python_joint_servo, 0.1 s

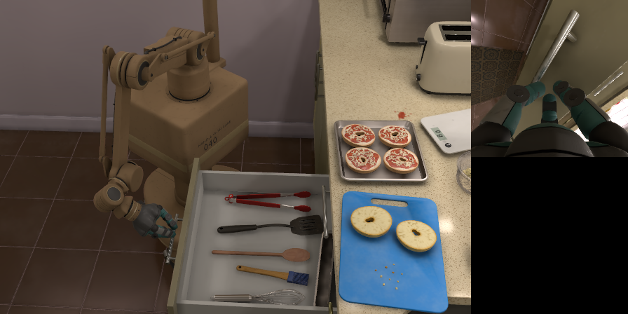R joints 72 71 158 49 104 -101, 339 -448 682, 62 45 -64, 52 37 77, 13, tips 0 -18 120, 15 9 123, -13 7 122. Torso joints 16. Camera 1292 -1218 2094, -48 56 -68, 77 63 -3
arm.servo_j([1.263, 1.232, 2.749, 0.851, 1.810, -1.771])
arm.gripper.move(0.013)
arm.move_thumb(0.000, -0.018, 0.120)
arm.move_index(0.015, 0.009, 0.123)
arm.move_middle(-0.013, 0.007, 0.122)
torso.move(0.016)

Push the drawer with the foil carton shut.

arm.servo_j([1.236, 1.225, 2.761, 0.855, 1.789, -1.753])
arm.move_index(0.015, 0.008, 0.122)
arm.move_middle(-0.014, 0.008, 0.123)
